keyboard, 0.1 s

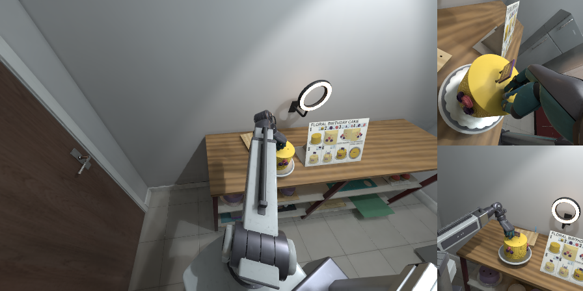R 328 610 588, 0 100 -9, 100 -1 -3, 19, tips 15 30 122, 24 64 123, 6 65 122, -9 31 77, -18 32 69. Base. Camera 1655, 0 71 71, 100 0 0

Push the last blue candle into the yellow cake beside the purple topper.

> r6 s4 z9 thumb 0 -1 0 index 0 1 0 middle 0 1 0
